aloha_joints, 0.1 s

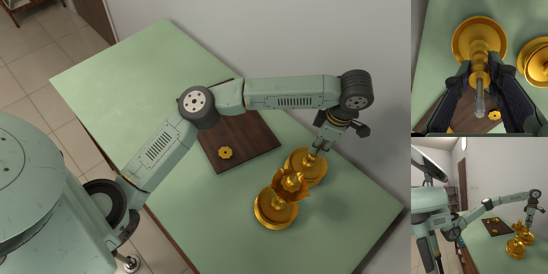R joints -13 110 82 61 75 106 14, 799 -213 168, 0 0 -100, -92 -40 0, 23. Torso joints 619. Base. Camera 278 -312 901, 34 40 -85, 75 -66 -1
[-0.219, 1.925, 1.440, 1.072, 1.311, 1.844, 0.243, 0.19, 0.619, 0.000, 0.000, 0.000]

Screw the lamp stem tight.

[-0.215, 1.908, 1.412, 1.070, 1.338, 1.862, 0.719, 0.00, 0.619, 0.000, 0.000, 0.000]
